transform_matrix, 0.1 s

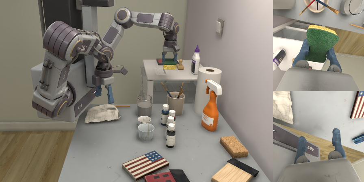R 173 -55 963, 0 0 -100, 82 -57 0, 72. L 378 366 999, 0 0 -100, -98 -21 0, 42. Base. Camera 497 -908 1381, -20 90 -40, 97 23 2
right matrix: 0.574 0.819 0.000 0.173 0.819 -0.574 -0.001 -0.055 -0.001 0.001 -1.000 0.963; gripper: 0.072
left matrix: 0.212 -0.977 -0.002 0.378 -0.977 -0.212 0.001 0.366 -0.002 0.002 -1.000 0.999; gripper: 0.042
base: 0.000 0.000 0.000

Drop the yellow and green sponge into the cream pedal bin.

right matrix: 0.574 0.819 0.000 0.173 0.819 -0.574 -0.001 -0.054 -0.001 0.000 -1.000 0.963
left matrix: 0.212 -0.977 -0.002 0.377 -0.977 -0.212 0.002 0.367 -0.002 0.002 -1.000 0.999; gripper: 0.040
base: -0.017 0.059 0.006
